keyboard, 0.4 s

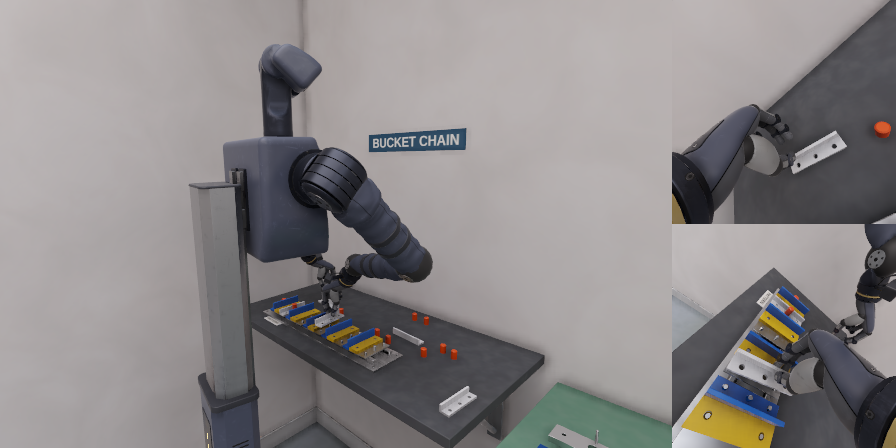R -30 541 1279, -3 100 4, -66 -5 75, 0, tips 14 38 124, 24 53 125, 8 54 125, -10 42 56, -22 42 51. L -49 543 1551, 3 100 3, -80 4 -59, 18, tips 15 -30 124, 24 -63 125, 6 -63 125, -10 -40 66, -21 -40 59. Base. Camera 617, 0 18 98, 100 2 0

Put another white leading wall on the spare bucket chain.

R> f4 s1 x1 L> d1 f18 w1
